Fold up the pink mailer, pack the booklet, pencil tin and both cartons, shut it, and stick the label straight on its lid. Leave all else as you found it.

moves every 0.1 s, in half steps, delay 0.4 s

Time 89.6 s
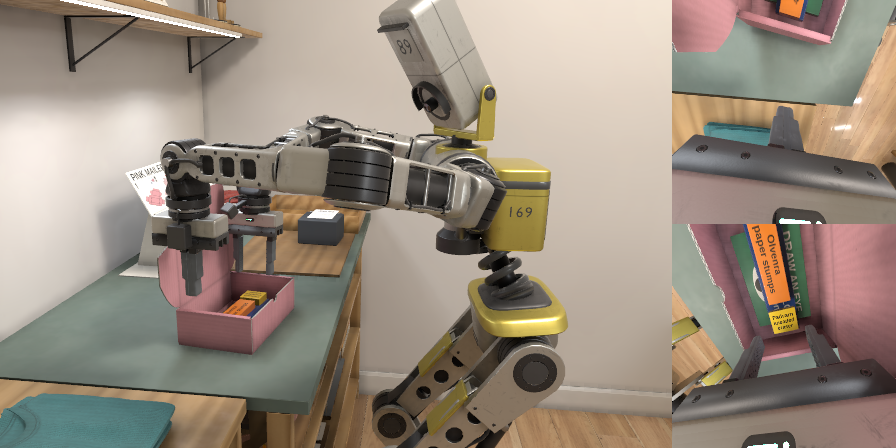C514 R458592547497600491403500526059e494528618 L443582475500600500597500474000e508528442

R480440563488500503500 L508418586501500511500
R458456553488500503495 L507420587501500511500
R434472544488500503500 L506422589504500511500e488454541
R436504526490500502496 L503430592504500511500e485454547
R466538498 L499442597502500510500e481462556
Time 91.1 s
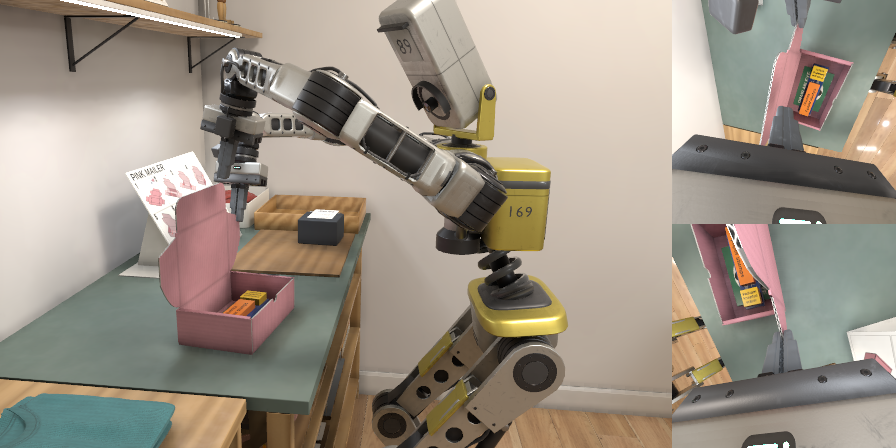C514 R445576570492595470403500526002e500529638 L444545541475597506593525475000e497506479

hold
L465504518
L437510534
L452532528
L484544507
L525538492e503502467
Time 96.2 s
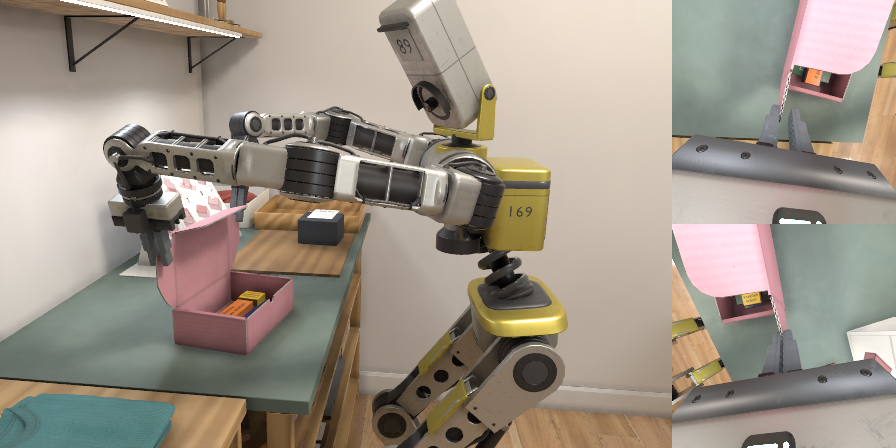C514 R445576570492595470404500526002e500529638 L425576496508595530596500473014e491530466

R508500496500520500500 L507500498500480500500
R516500493500540500500e511478509 L515500497500458500500
R520500488500554500500 L522500498500444500500
R522500485500564500500 L526500500501436498500e540484440
R522500479500570500500 L527500504501430498500e542478447
R522500476500572500500 L529500508500428500500
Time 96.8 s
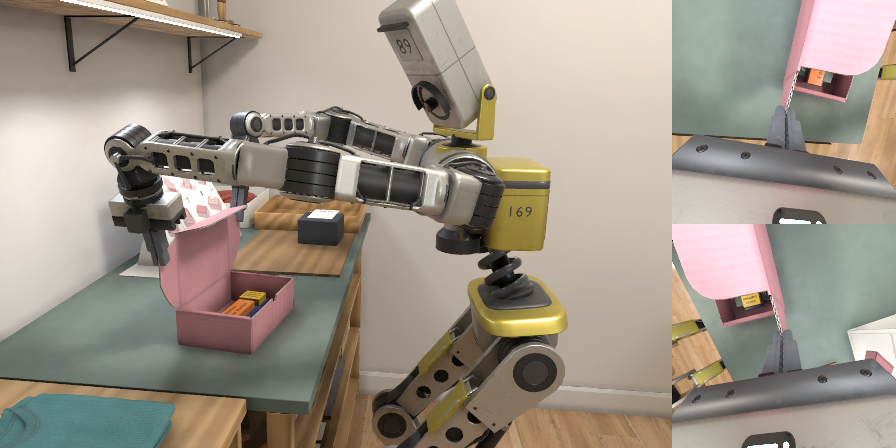C514 R446576570489595471407500536002e502527639 L426576496505595530599500484002e494530460

R521500473499572502500 L531500512502428501500
R521502471501572506500 L534502515503428505500
R519504467500574510500 L535504517507426508500e536478475
R519506467498572512500e494462431 L532506521510428510500
R516508467497568516500 L531508522512432514500
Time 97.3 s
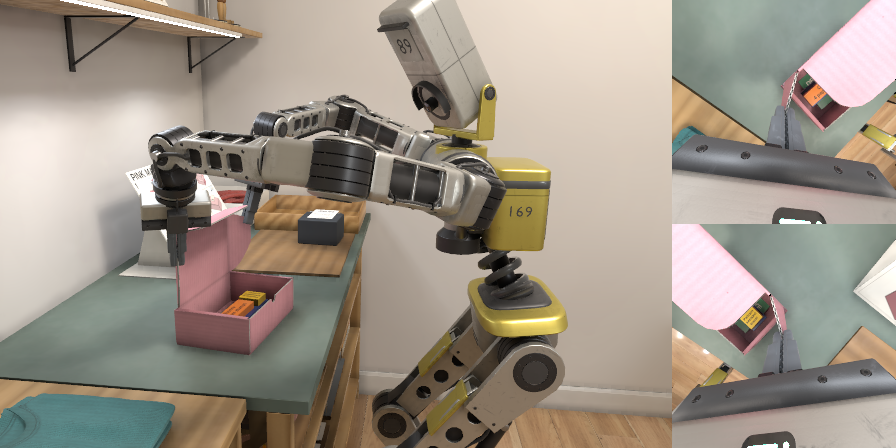C514 R452576565472595484446499584002e503518635 L433576497485595528589501545002e505525445

R518512468497562523500 L532512518513440518500
R526522477501538534500 L533522506516462531500
R532530485506514543500 L535532495516484541500
R534534489511504544500e506486428 L535536492513496544500
R532536492511504544500e503496416 L529538493512500543500e546576455
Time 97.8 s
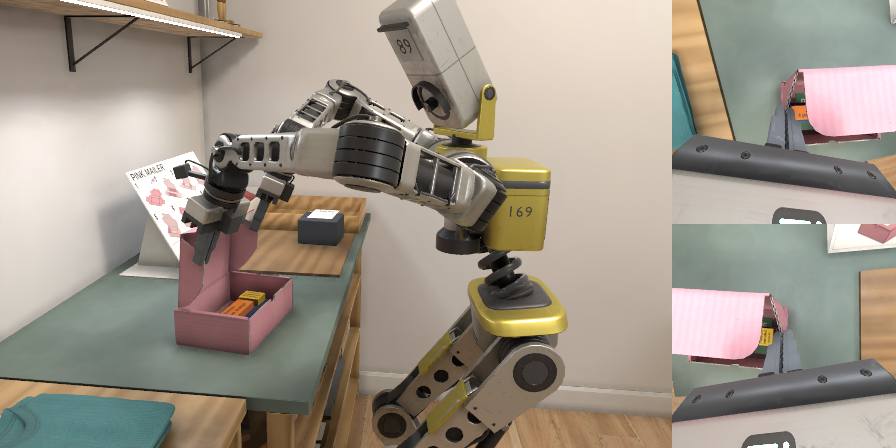C514 R457578556456590507511497599002e501509617 L442578502459590515541503591002e513520439

R525536494510502542500 L523536493510500539500
R518532497508500535511e491530431 L521532493508500532500
R511518499504500521500e488532467 L512520497505500519500
R507506501e487522500
R518490499497500485500e490510535
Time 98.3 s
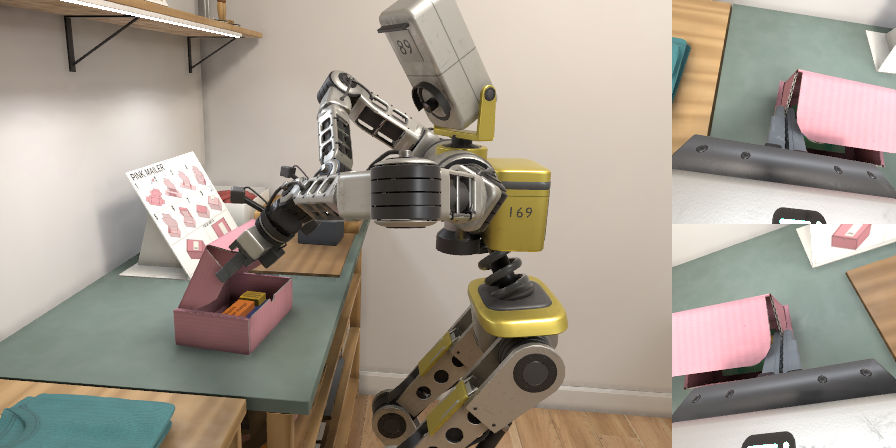C514 R465586552426564519523498597002e501507596 L451586501426563522529502596002e526537427

R534478496492500468500 L499502502
R541474497490500461500
R542474503491498460500
R531466519494476462500
R518456538498450468500
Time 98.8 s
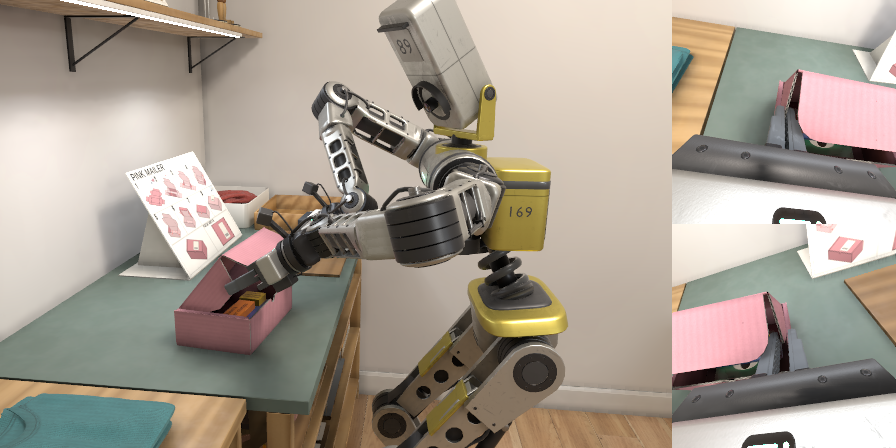C514 R470588552422560520523498597013e499511598 L453589500418553523529502596002e528541425

R507452533501438470500
R494450513505436471508
R481454492511436470500
R472462478514434470513
R470474463515434471500e479518475
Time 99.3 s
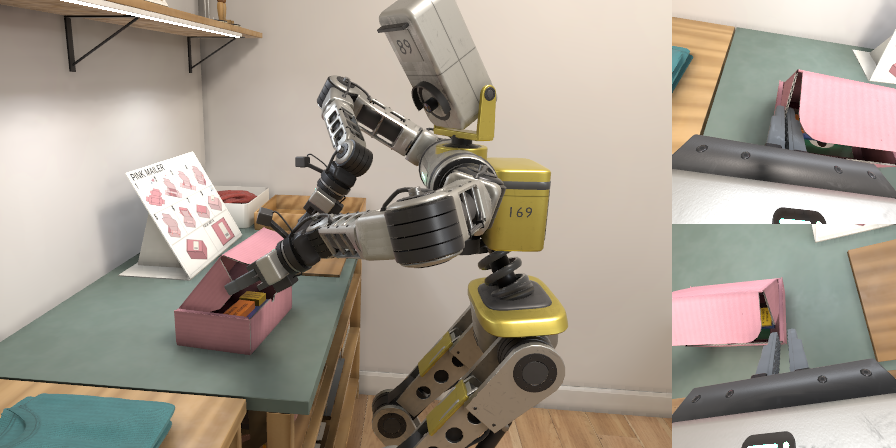C514 R478578557445584501498498600013e504509627 L453589500418553523529502596002e528541425

R469486455514434473515e469520449
R469496449514436473500
R468500447515436471515
R468506447512438472500
R468510447510444472518
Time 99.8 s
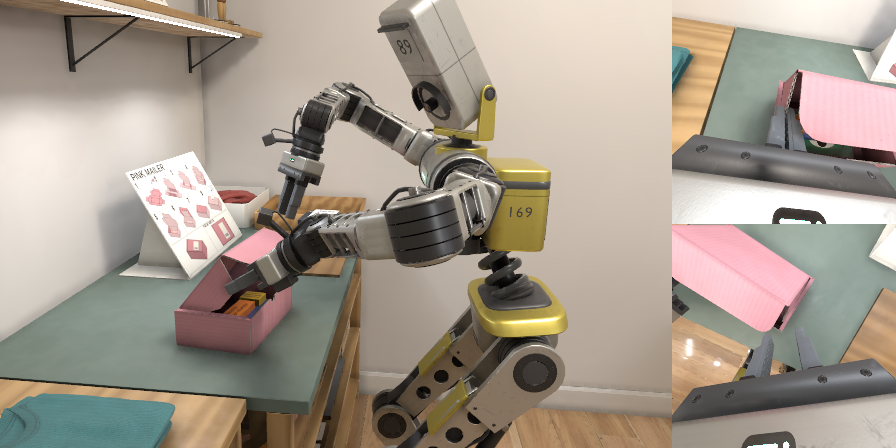C514 R472568552477596485440498580045e502514628 L453589500418553523529502596002e528541425

R472520452504460473500
R478532457498476473500
R479538463497486475500
R487536472498490480500
R498532486
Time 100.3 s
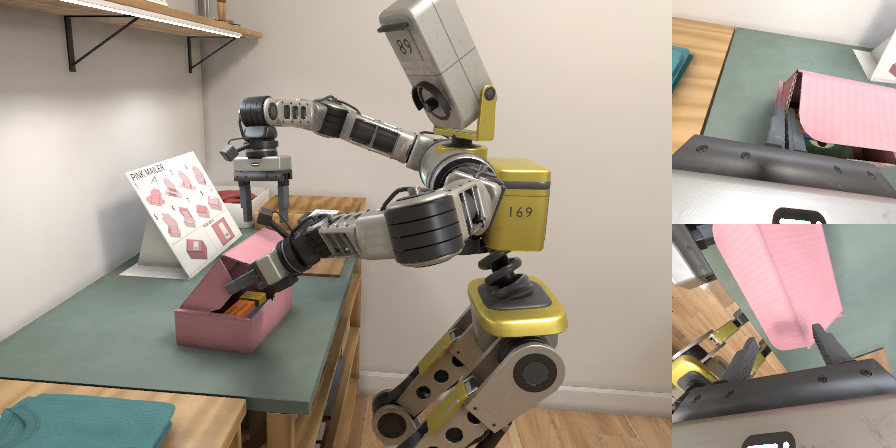C514 R464569537512599492408514535079e493524600 L453589500418553523529503596002e528541425

R501522498
R499510502499502502500
hold
hold
hold
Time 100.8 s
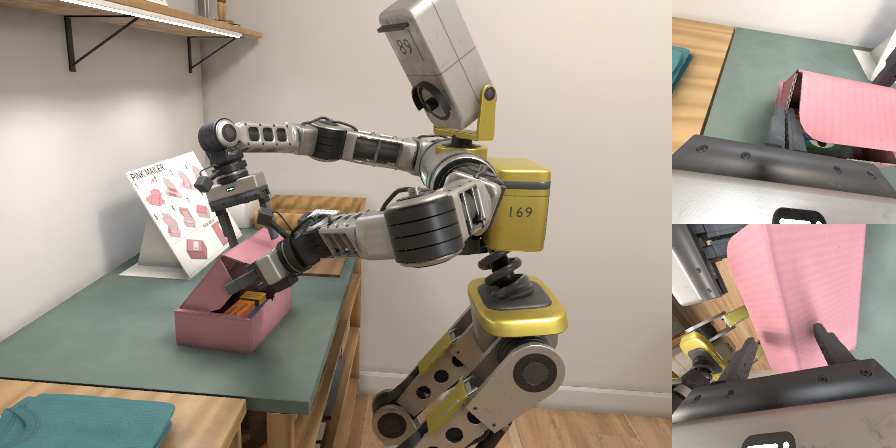C514 R461578530530595492408531525079e494532586 L453589500418553523529502596002e528541425

L497502498500498497511
L499500494499496494500
L513488490497496482500
L533476488492498468500
L539474483490500461500
R502504501500500503500 L534476476488504460500
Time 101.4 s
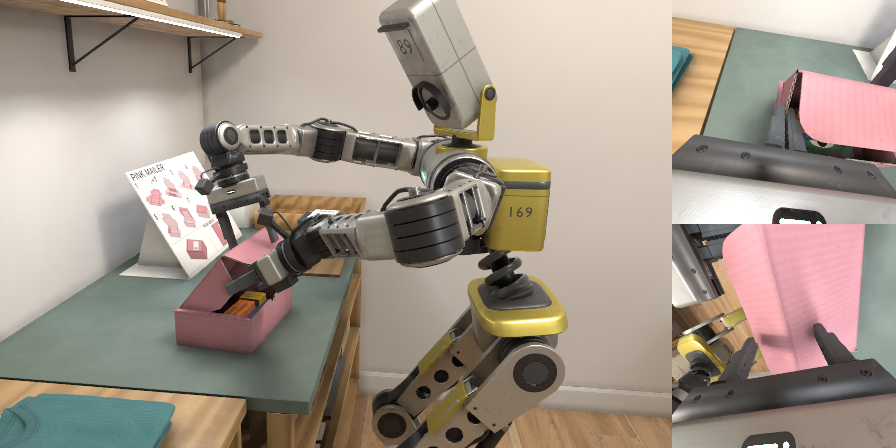C514 R461578530529595492408530525079e493533587 L453590500418553522528502596013e528541425

R503516500505498519500e495484522 L516476467489522466500
R504530498511498537496e498472534 L501478460490542474500
R508538496511498544500 L487482462489552478500
R507540498509498546493 L480488471485556480500
R502538501511500547500 L473498486480556484500
